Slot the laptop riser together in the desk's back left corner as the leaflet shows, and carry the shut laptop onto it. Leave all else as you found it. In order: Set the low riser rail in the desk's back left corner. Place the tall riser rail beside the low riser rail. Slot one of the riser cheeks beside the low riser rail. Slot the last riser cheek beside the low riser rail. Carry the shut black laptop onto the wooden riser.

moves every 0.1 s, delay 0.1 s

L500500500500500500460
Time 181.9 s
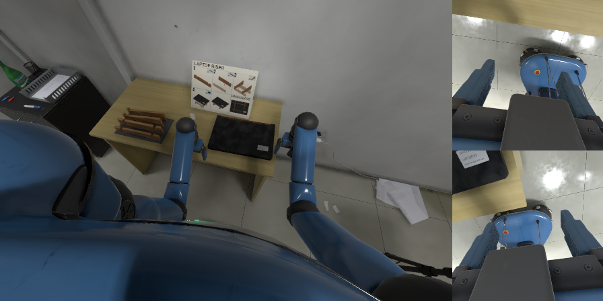C559 R575678351500600500595500470094e563643275 L464690356500600500595500470094e455653280

R500500498 L500499498500501500460
R501500496501500500500 L501498495501503500460
R503501492 L501498488502508500500
R505501488502500499500 L502497481503512500460
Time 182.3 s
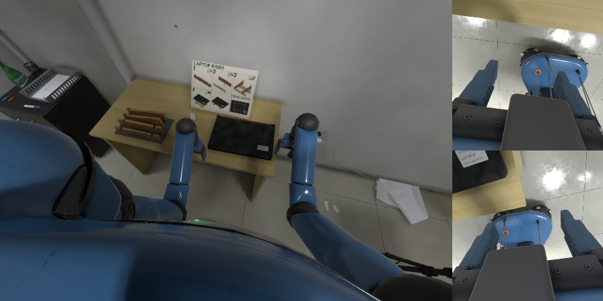C559 R575678349500600501596500470094e563643274 L464690355500600501594500467079e455653278

R507501483504500498500 L502495476503515500471
R509502478504500498500 L502495473503517501500
R511503474504500499500 L503495472503518501500
R511503472505500499500 L503495472503519500500
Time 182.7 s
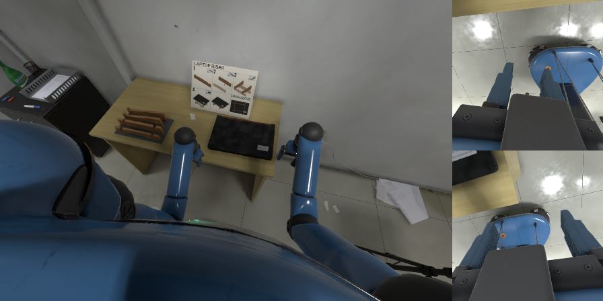C559 R578679341502600506596500470094e563647266 L465688344500600506584503446042e454654268

R512503471504500498500 L503496472502519500500
R512504470503500498500 L502497472502518501500
R512504470502500498500 L502498472501518501500
R511504470 L503498471500519501500
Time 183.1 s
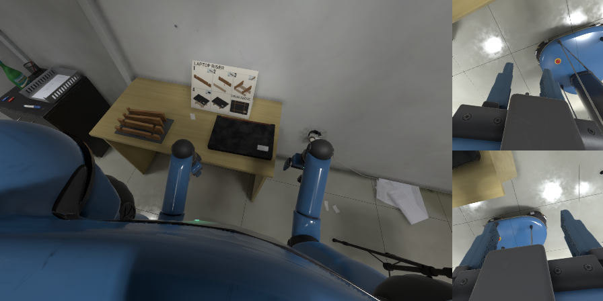C559 R583681328504599512596499470094e562652252 L466686332501600509565506424042e452654254

R512503470 L503498471499519501500
R512504470500500499500 L503499471499518501500
R511504469 L503500471498518501500
R511503469499500499500 L502500470498519502500
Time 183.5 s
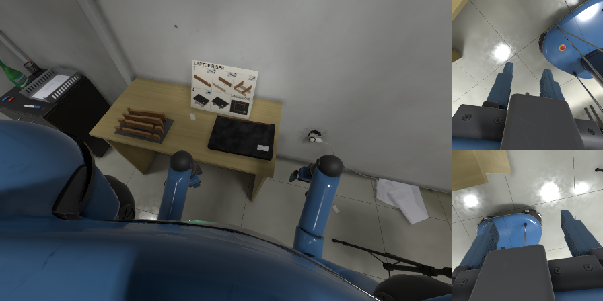C559 R588682315506599513596498470094e560654240 L467685319502600508541506409042e449652242

R512503469498500500500 L502499470498519502500
R512504469 L502499471498518501500
R510504471498501500500 L503500471498518501500
R509503473 L503500471498518501500
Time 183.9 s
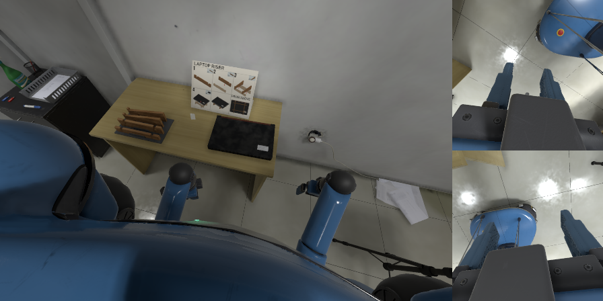C559 R593684301506599511595498470094e556654230 L468685306501600504513504401042e444648231

R509503477 L502500472497517501500
R507502481499500500500 L502500474497516501500
R505501487 L501500480498513501500
R503501492 L501500487499508500500
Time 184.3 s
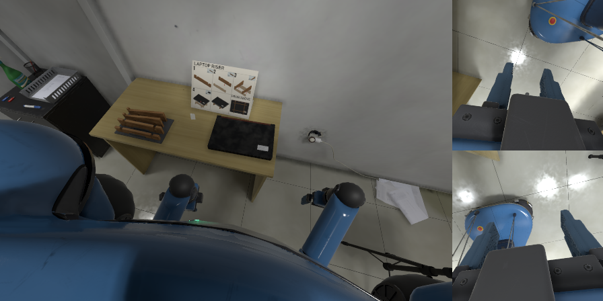C559 R597685292505599510595498470094e552654224 L469685294500600501488501401042e435643224

R502501496499500499500 L501500494499504500500
L500500498
L500500500
hold
hold
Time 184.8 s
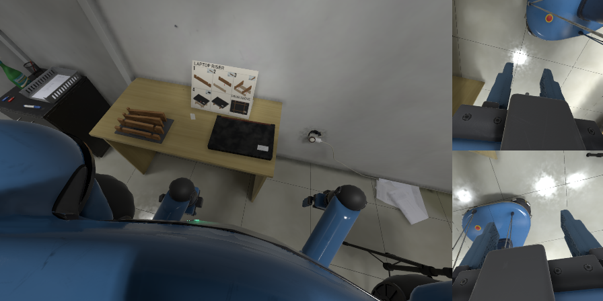C559 R597685290506599509595497470094e551654223 L469685292500600500482500402042e432642222

B501502500
B503506500
B507512499
B511519498
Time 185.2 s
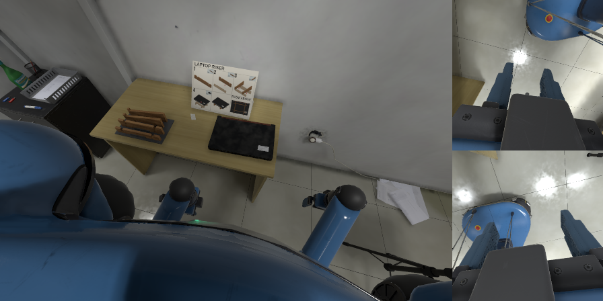C559 R597685291506599509595497470094e551654224 L468685292500600500482500402042e432642223

B514526498
B517531498
B521536497
B523541496
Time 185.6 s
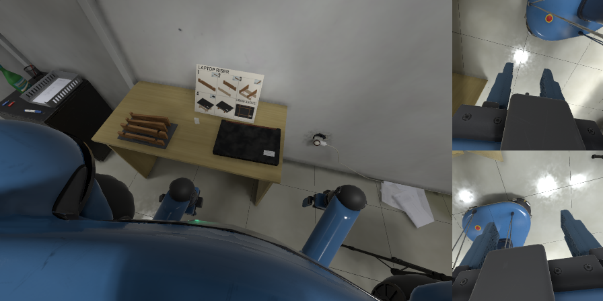C559 R597685290506599509595497470094e552654222 L469685292500600500482500402042e433642221

B525545496
B528549496
B530553496
B531556496
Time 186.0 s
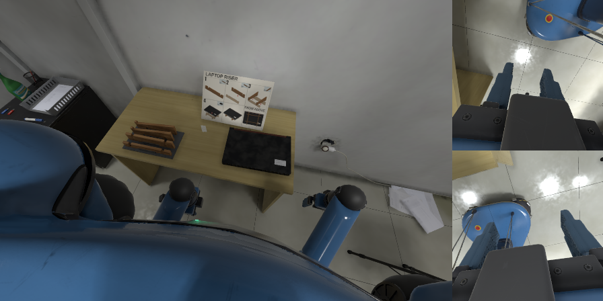C559 R597685291506599509595497470094e553654221 L469685292500600500482500402042e434642221

B533559496
B534561495
B535561495
B535562495
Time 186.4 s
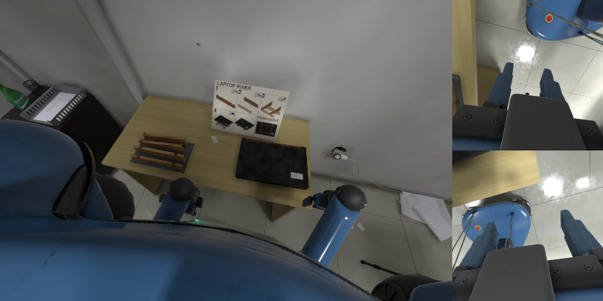C559 R597685290506599509595497470094e554654221 L469685292500600500482500402042e435642220

B535562495
B534561495
B534559496
B533558496
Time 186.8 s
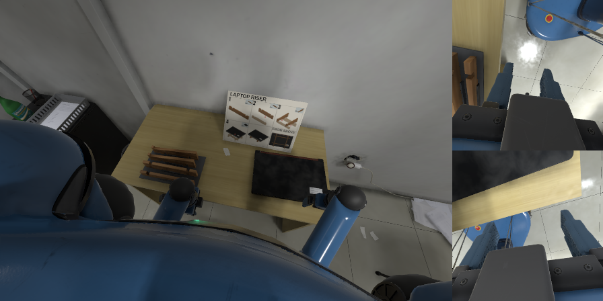C559 R597685290506599509595496470094e554654220 L469685291500600500482500402042e435642219

B531556495
B529553495
B527549496
B525545497
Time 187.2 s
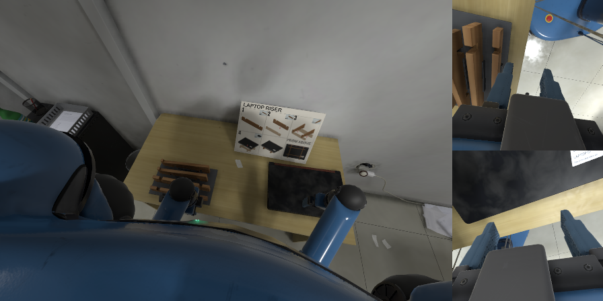C559 R598685290506599508595496470094e554654221 L469685291500600500482500402042e435642220

B522540497
B520535497
B517529498
B514523498
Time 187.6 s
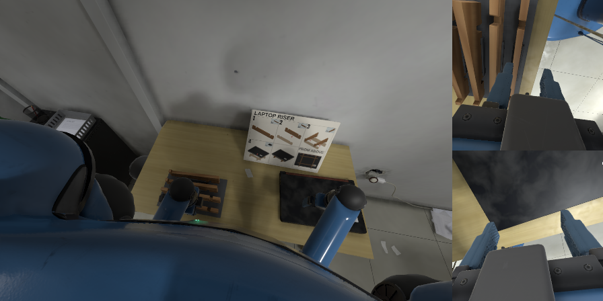C559 R598685290507599508595496470094e553654221 L469685291500600500482500402042e434642221

B510518499
B506512499
B503505499
hold
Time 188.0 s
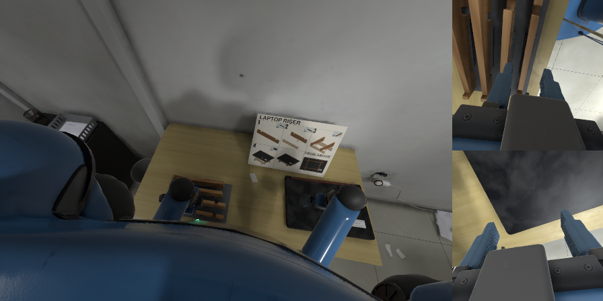C559 R598685290507599508595496470094e552654222 L469685291500600499482500402042e433642222

hold
hold
hold
hold
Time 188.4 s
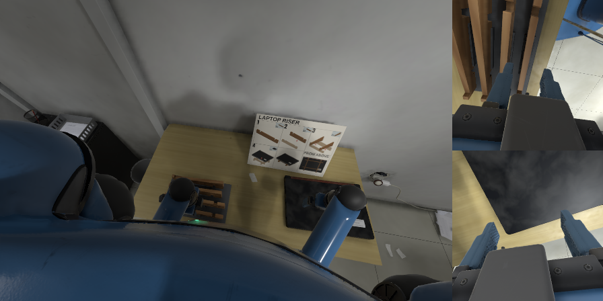C559 R597685290506599509595497470094e550654224 L468685292500600500482500402042e431642223

hold
hold
hold
hold
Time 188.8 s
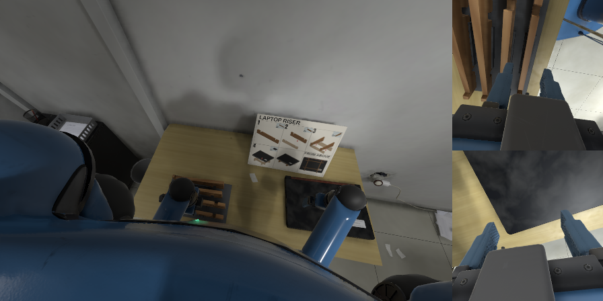C559 R597685290506599509595496470094e551654223 L469685292500600500482500402042e432642222

R500503500e500503500 L500503500e500503500
R500510500e500510500 L500510500e500510500
R500516500e500517500 L500516500e500517500
R500516500e500518500 L500517500e500518500
